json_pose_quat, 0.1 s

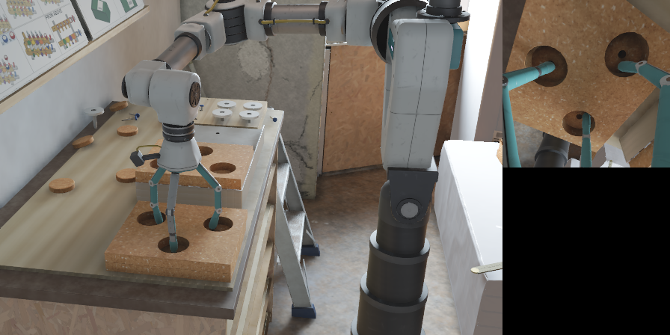R 444 71 42, 0 0 -100, -1 -100 0, 114, tips 0 -63 199, 55 32 199, -55 32 199. Base. Camera 167 1117 690, 12 -90 -43, -99 -14 1
{"arm": {"position": [0.444, 0.071, 0.042], "rotation": [0.001, -1.000, 0.003, -0.002], "gripper": 0.114, "thumb": [0.000, -0.063, 0.199], "index": [0.055, 0.032, 0.199], "middle": [-0.055, 0.032, 0.199]}, "base": [0.000, 0.000, 0.000]}

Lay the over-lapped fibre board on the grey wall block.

{"arm": {"position": [0.444, 0.071, 0.043], "gripper": 0.104, "thumb": [0.000, -0.057, 0.199], "index": [0.050, 0.029, 0.199], "middle": [-0.050, 0.029, 0.199]}}
